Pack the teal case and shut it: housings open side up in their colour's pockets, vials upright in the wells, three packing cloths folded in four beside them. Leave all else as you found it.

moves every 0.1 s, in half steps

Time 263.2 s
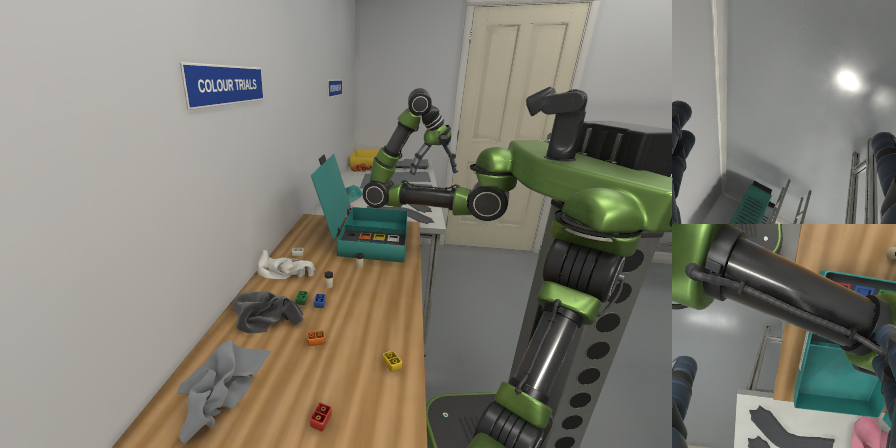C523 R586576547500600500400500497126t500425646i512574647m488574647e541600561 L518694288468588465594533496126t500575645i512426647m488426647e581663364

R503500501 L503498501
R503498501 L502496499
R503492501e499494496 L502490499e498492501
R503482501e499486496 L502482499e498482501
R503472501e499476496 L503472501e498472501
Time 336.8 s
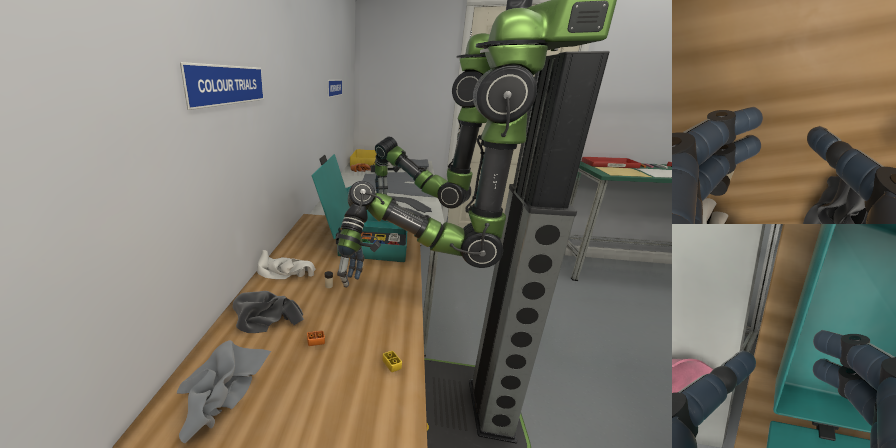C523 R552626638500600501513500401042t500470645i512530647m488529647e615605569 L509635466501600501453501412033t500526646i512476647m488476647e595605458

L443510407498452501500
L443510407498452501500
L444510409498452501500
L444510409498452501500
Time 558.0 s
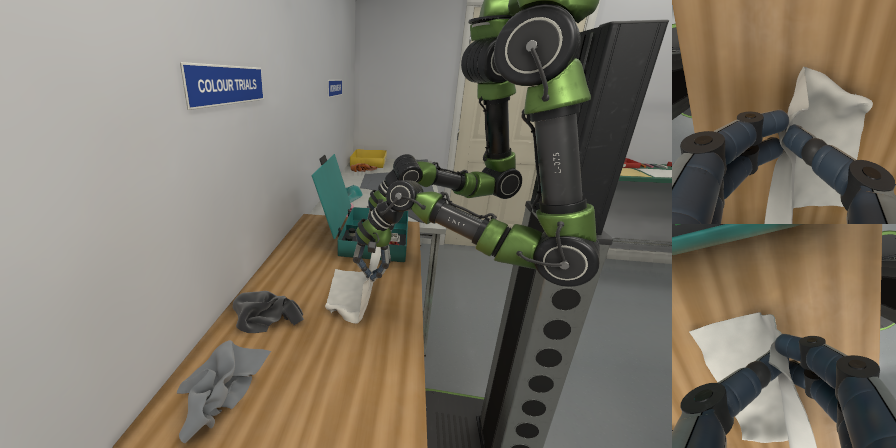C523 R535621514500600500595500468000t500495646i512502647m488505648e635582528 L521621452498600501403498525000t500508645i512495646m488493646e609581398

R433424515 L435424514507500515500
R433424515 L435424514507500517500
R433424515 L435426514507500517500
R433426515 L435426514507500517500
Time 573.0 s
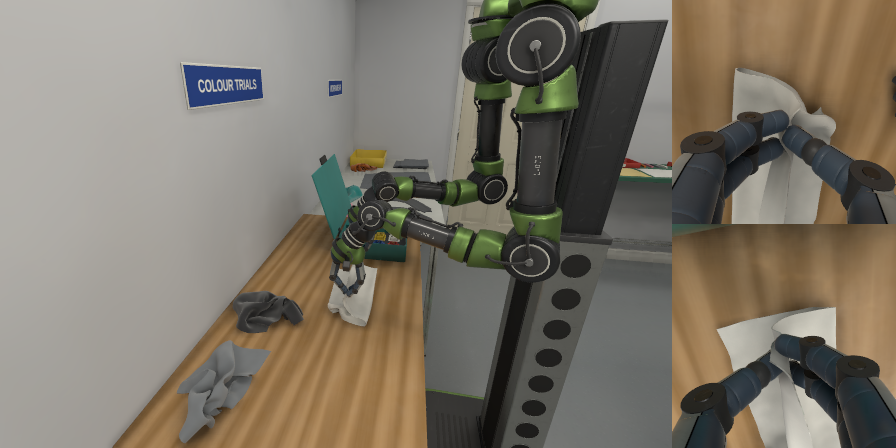C523 R520638517500600500596500472000t500495646i512502647m488505648e622584524 L506638454501600500402501518000t500508645i512495646m488493646e597584407

R459546509 L459546509
R461548508 L461548508
R461550508 L463550508
R461550510 L461550508
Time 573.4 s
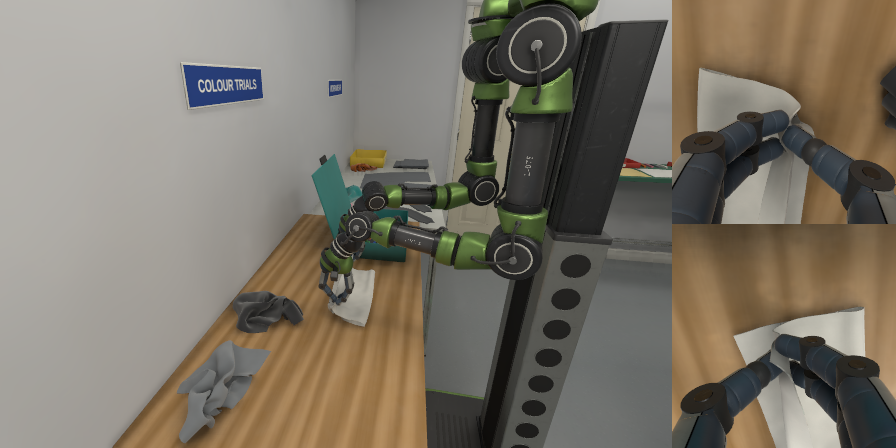C523 R513646518500600500596500472000t500495646i512502647m488505648e615585522 L499646456501600500402501518000t500507645i512495646m488493646e591585411

R463550510 L463550508
R469542508 L468542506
R478532505 L477532505
R489518504 L488518502
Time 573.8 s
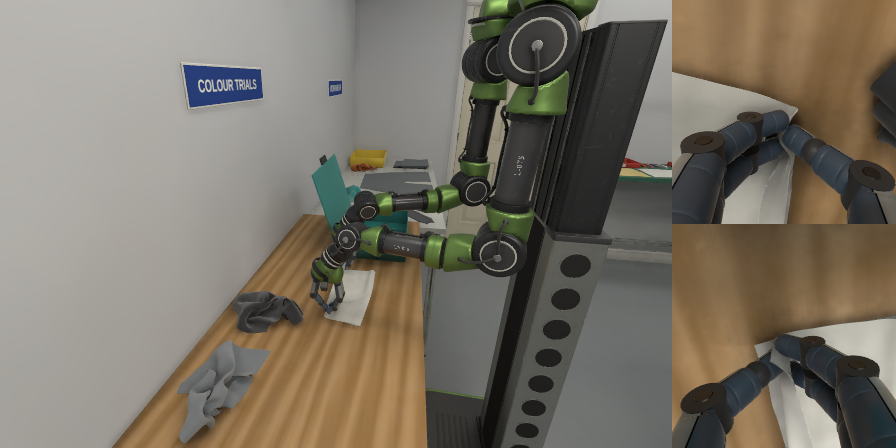C523 R507653519500600500596500472000t500495646i512502647m488505648e609585522 L493653457501600500402501518000t500507645i512495646m488493646e585585414

hold
R500500500
hold
hold
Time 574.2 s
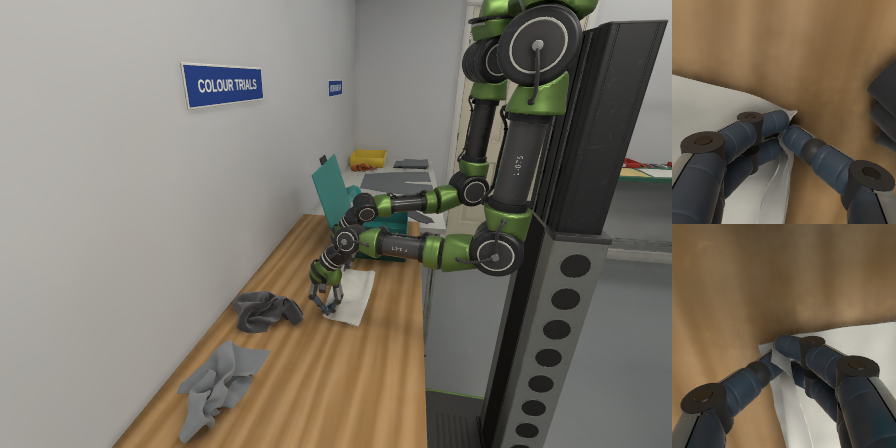C523 R506655520500600500596500472000t500495646i512502647m488505648e608585522 L492655458500600500402500518000t500507645i512495646m488493646e585585415

hold
Rt500520488i500485492m500483491 Lt500482490i500514493m500513494
Rt500508494i500496496m500494495 Lt500492495i500505497m500505497
Rt500494498i500508499m500506498 Lt500504500i500494500m500495500
Rt500489499i500513500m500510499 Lt500508501i500490501m500492501
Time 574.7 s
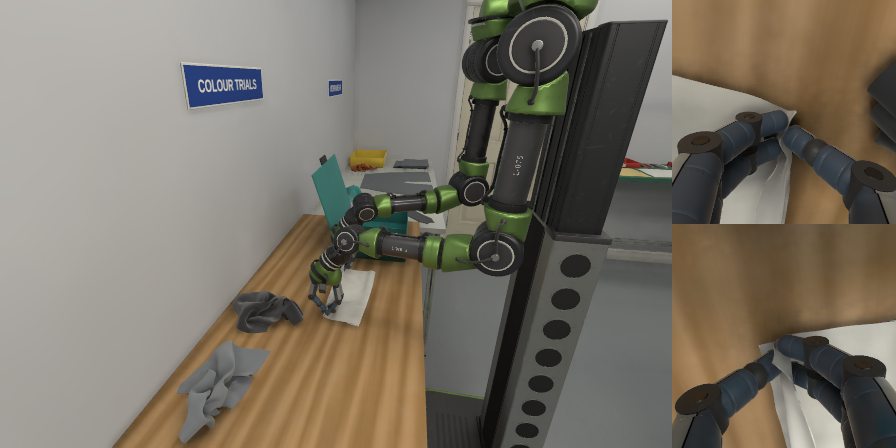C523 R506655520500600500596500472000t500493644i512506646m488507646e608585522 L492655458500600500402500518000t500509644i512493645m488491646e585585415

Rt500488501i500513501m500511500 Lt500510501i500489501m500491501
Rm500508501 Lt500507501
Rt500497501i500504501m500503501 Lt500503500i500497500m500497500
Ri500501500
Rt500501500i500499500m500499500 Lt500499500i500501500m500501500
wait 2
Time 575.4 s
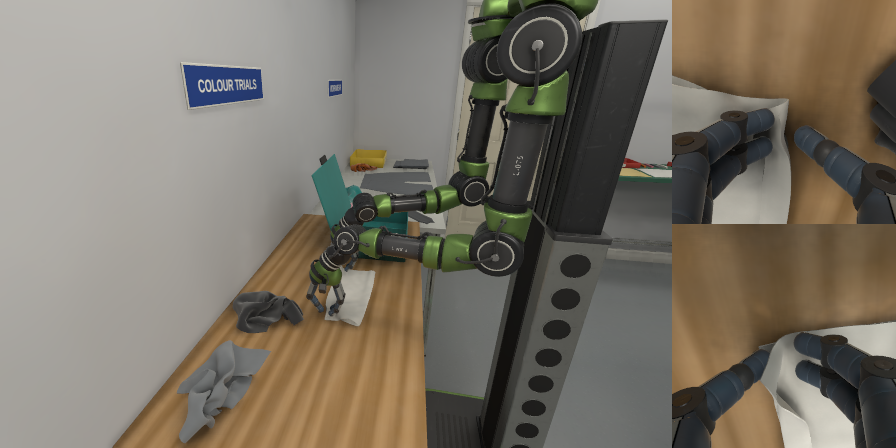C523 R506655520500600500596500472015t500483646i512515647m488515647e608585522 L492655458500600500402500518014t500516645i512485647m488485646e585585415

R492498502t500492500i500508500m500508500 L492498502t500508500i500492500m500492500
R478498505t500487500i500513500m500513500 L478498505i500492500
R461496508 L461496508
R451494511t500493500 L451492511
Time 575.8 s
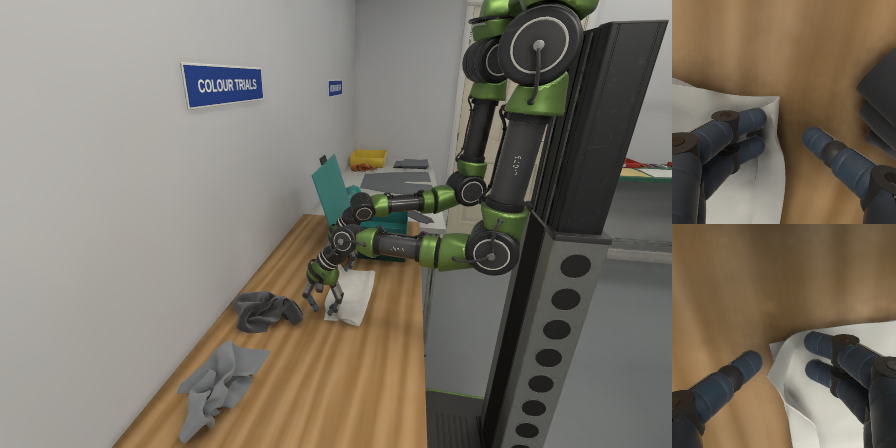C523 R504655520500600500596500472031t500475646i512523647m488523647e605585521 L490655458500600500402500518026t500522645i512479647m488479646e582585416

R461478508 L461480508
R480464504 L478464505
R496448501 L496448501
R506438498 L504436499
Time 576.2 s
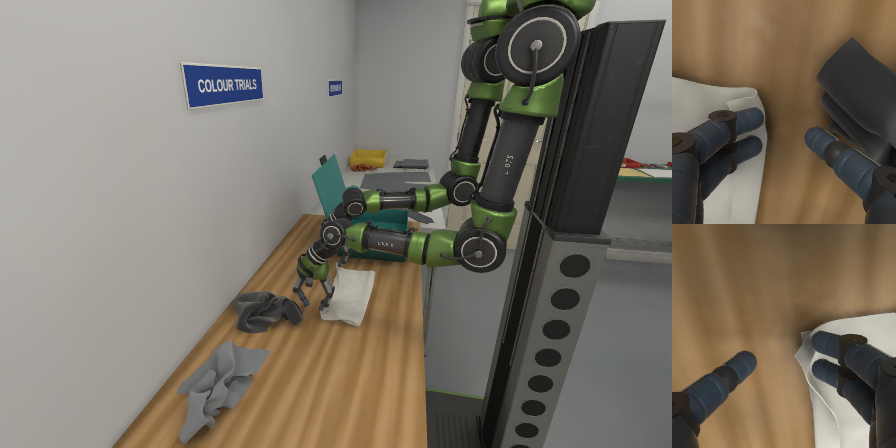C523 R497650522500600500596500472040t500471646i512528647m488528647e601585521 L483650459501600500402501518030t500524645i512477647m488477646e578585418

R512436498 L512436498
R520440496 L518440496
R527446493 L527446493
R533450492 L536450493
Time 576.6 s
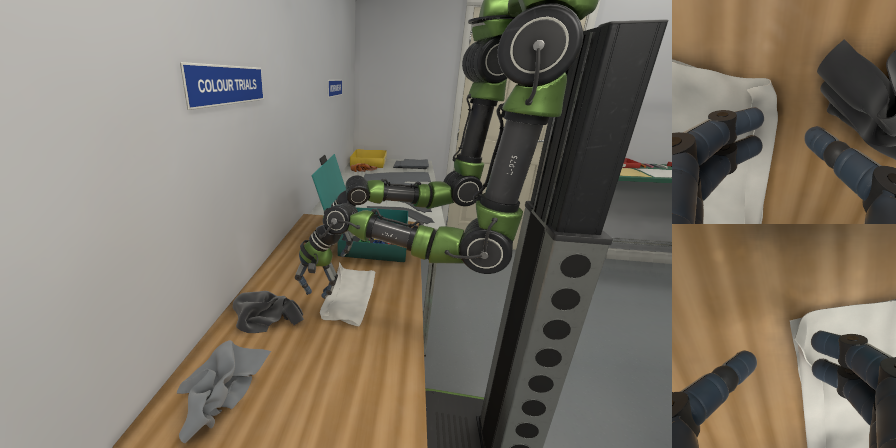C523 R500641521499600500596501472040t500471646i512528647m488528647e604585521 L485641459500600501402500518030t500524645i512477647m488477646e581585417

R536458493 L537458492
R532468494 L534468493
R522480495 L522480495
hold
